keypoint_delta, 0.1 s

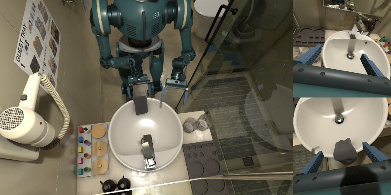R -12 959 466, 11 80 -59, -99 1 -17, 110. L 176 876 383, -12 47 -88, -99 -1 13, 110. Base. Camera 1912, 3 91 42, 100 -3 0

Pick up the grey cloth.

R500500500 L500500500 B500500500
